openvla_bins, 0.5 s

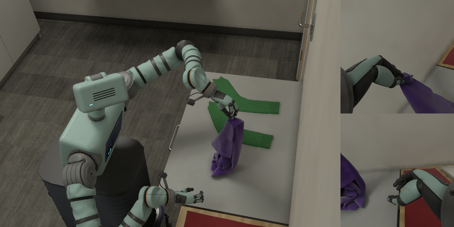R 99 301 1642, 48 -11 87, 84 33 -42, 26, tips 12 20 105, 18 59 105, 3 58 105. L 233 10 1617, 42 75 51, -76 -2 65, 0, tips 12 -32 105, 18 -41 105, 3 -40 105. Base. Camera 2320, -10 -68 -73

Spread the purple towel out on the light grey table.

122 99 97 128 129 127 81 128 128 128 128 128 128 128 128 128 122 98 97 128 129 127 0 128 128 128 128 128 128 128 128 128 128 128 128
